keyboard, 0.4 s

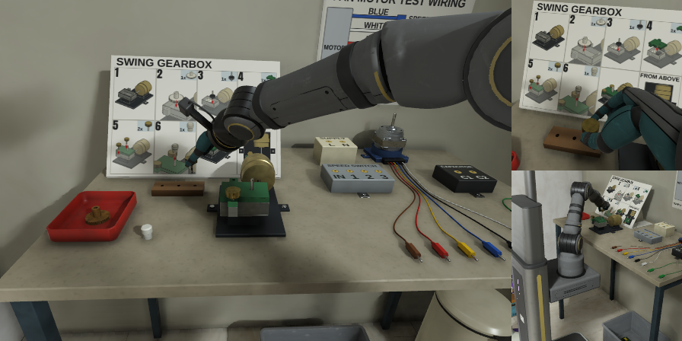R -120 238 555, -64 76 12, 15 -4 99, 10, tips 13 23 104, 13 54 105, 5 37 54. Base. Camera 1179, 2 42 91, 100 -4 0

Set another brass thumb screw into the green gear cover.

> d65 r18 s39 q4 x10 middle 0 1 -1
